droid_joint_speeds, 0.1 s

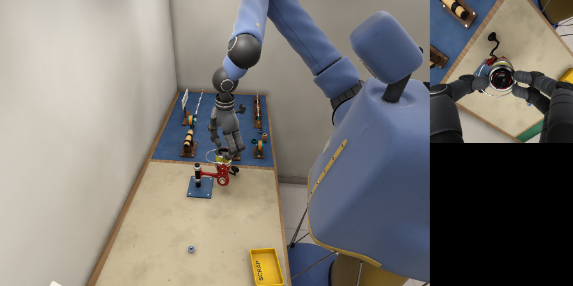R joints 132 20 -102 130 -66 32 63, 495 29 199, 0 0 -100, -75 66 0, 40, tips 0 -32 159, 15 30 160, -15 31 160. Torso joints 512. Camera 327 718 781, 22 -76 -61, -96 -28 0

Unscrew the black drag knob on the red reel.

[-0.06, 0.01, 0.06, 0.00, -0.06, -0.01, 1.85, 0.74, 0.000, 0.000, 0.000, 0.000, 0.000, 0.000, 0.000, 0.000, 0.000, 0.002]
